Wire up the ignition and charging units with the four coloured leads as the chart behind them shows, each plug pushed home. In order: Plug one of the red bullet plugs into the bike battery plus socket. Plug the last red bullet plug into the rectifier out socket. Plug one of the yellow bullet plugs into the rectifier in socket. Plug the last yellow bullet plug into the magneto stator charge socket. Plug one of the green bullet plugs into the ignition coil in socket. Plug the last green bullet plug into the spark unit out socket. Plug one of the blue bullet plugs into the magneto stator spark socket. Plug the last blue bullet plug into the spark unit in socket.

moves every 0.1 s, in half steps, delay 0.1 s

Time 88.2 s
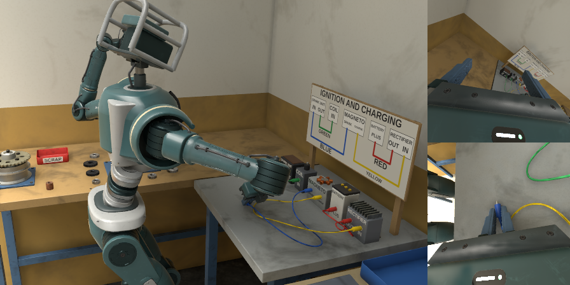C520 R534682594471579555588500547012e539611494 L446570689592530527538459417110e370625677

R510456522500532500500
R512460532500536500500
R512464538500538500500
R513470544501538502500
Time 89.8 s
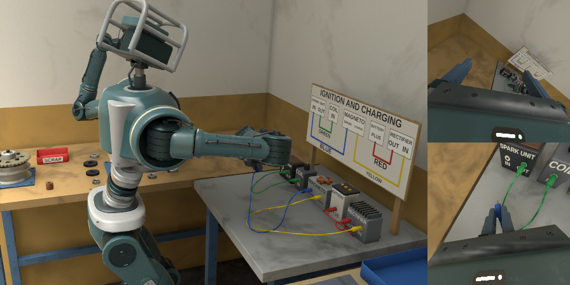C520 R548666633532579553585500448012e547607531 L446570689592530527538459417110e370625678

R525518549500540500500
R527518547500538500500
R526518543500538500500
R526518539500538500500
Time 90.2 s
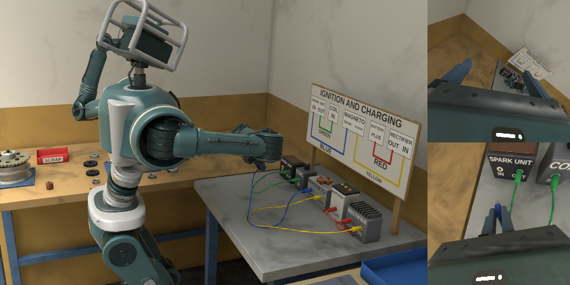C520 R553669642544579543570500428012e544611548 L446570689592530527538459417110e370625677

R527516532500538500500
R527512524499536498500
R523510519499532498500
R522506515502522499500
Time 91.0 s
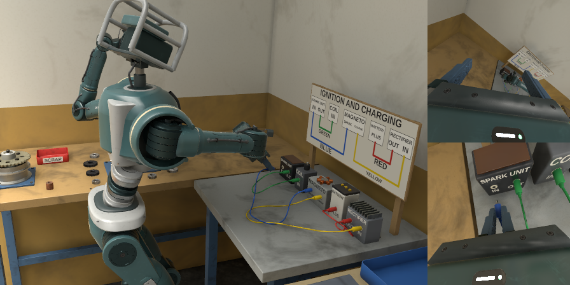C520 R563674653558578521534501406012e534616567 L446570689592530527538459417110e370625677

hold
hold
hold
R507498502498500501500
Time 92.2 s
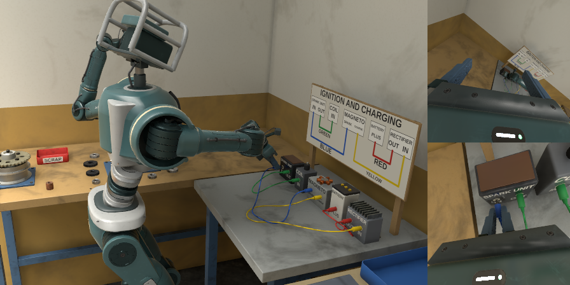C520 R570674655556580521535500406012e533615570 L446570689592530527538459417110e370625677

R525498508
R525498508499500498500
R529500509
R529500509
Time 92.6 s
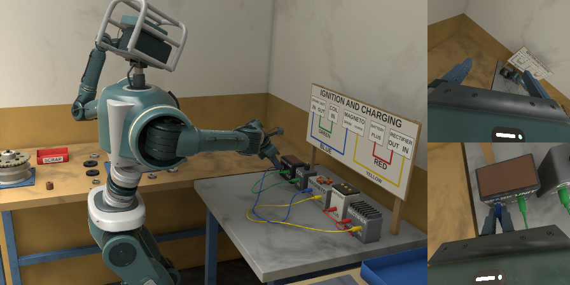C520 R572674656555581520535499406013e531616572 L445570688592529527538459417110e370625677

R524498506
R515498502
R508498500
hold
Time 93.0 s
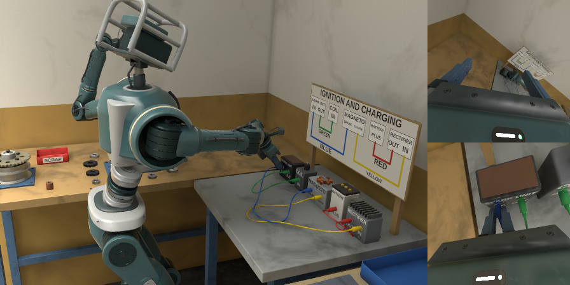C520 R572674656555581520535499406012e531616572 L445570688592529527538459417110e370625677

R506498500
hold
hold
R506496500501500498521
hold
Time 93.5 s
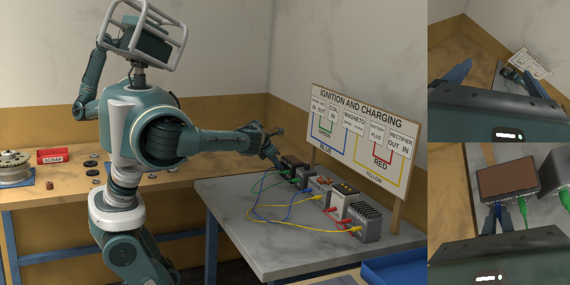C520 R572674656556581520535500406012e531616572 L446570689592530527538459417110e370625677

hold
R498498499
R489490497
R480478493
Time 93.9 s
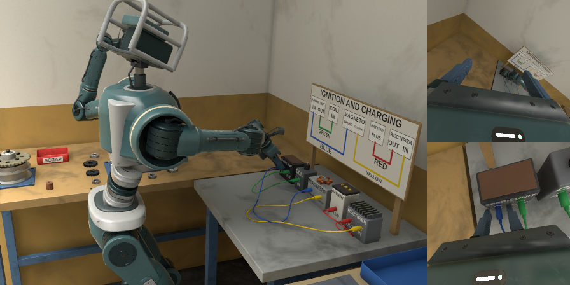C520 R573673656556580521535500406033e532615571 L446570689592530527538459417110e370625677

R464462487
R448448482499500498500
R436436477501500496500
R429430473502500493500
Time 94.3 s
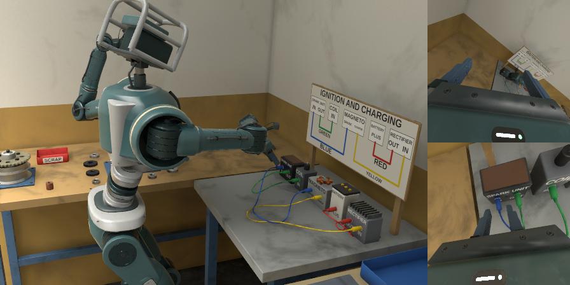C520 R566666654557579521535500406033e535612567 L446570689592530527538459417110e370625677

R427428473502500493500
R427428473502500493500e508456492
R434436476502502493500
R443446478502502491500
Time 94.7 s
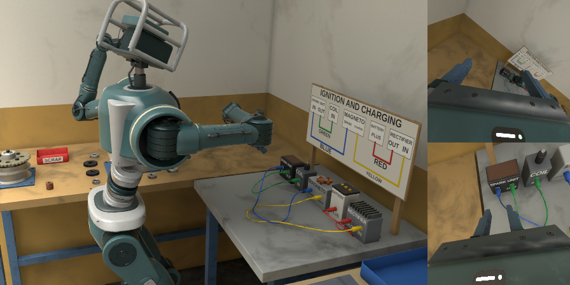C520 R553653649560576523535500406033e538604563 L446570689592530527538459417110e370625677

R466470488502500491500
R487492497502500491500
hold
hold
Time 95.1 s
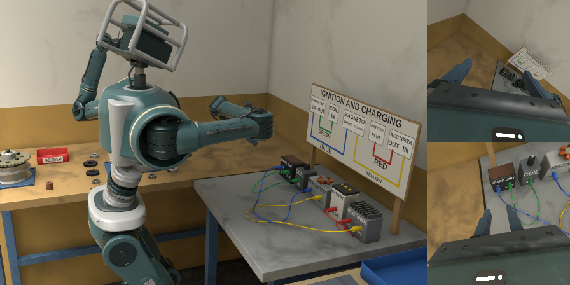C520 R543644645566571524535500406033e538599563 L446570689592530527538459417110e370625677

hold
hold
hold
hold
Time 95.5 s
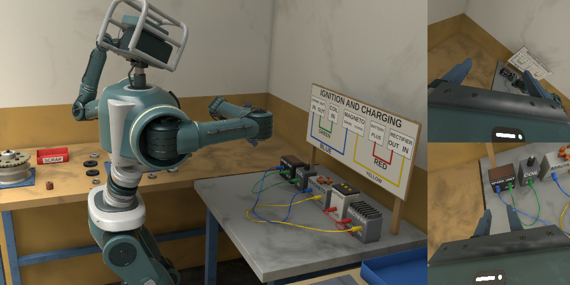C520 R543644645566571524535500406033e538600563 L446570689592530527538459417110e370625677

hold
hold
hold
hold
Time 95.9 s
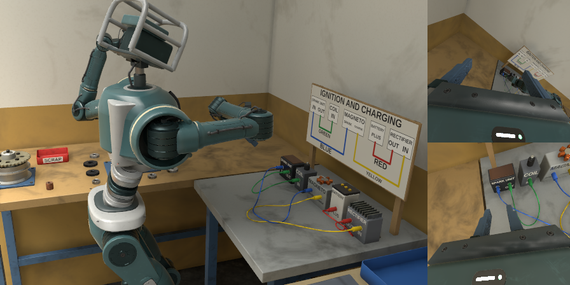C520 R543644645566571524535500406033e538600563 L446570689592530527538459417110e370625677

done
